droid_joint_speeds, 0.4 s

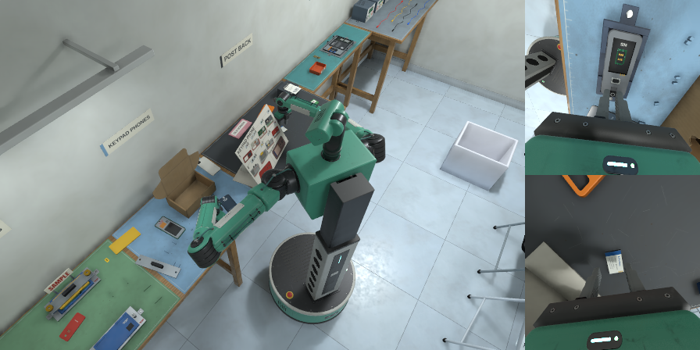R joints 65 12 -64 51 58 -88 16, 751 -125 47, 0 0 -100, 30 -95 0, 45. L joints 90 116 -126 131 -110 58 139, 237 493 49, 7 -12 -99, 86 51 0, 11. Torso joints 731. Base. Camera -701 619 1622, 57 -23 -79, -40 -92 -2

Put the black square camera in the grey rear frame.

[0.00, 0.00, 0.00, 0.00, 0.00, 0.00, 0.00, 0.59, 0.00, -0.01, -0.01, -0.01, -0.01, -0.01, 0.00, 0.91, 0.000, 0.000, 0.000, 0.000]
